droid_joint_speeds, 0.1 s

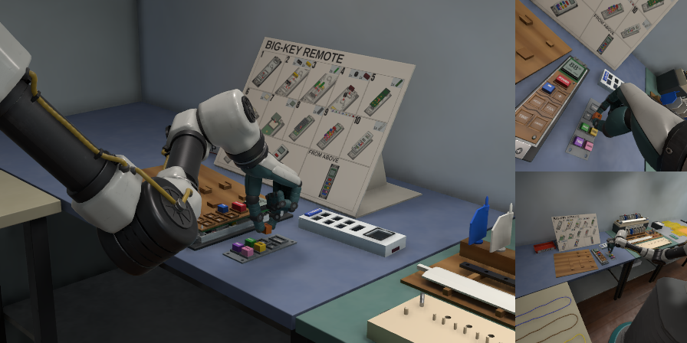R joints 13 37 91 13 -78 47, 472 -512 43, -5 6 -100, 69 -72 -8, 3, tips 15 34 124, 16 58 126, 6 44 71, -10 41 63, -21 39 57. Torso joints 331. Base. Camera -866 -582 582, 95 6 -32, 6 -100 -1

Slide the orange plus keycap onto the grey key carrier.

[-0.10, 0.00, -0.08, 0.00, 0.17, 0.02, 1.00, 0.000, 0.000, 0.000, 0.000, 0.000, 0.000, 0.000, 0.000, 0.000, 0.000, 0.000, 0.000, 0.000, 0.000, 0.000, 0.000, 0.000, 0.000, 0.00]
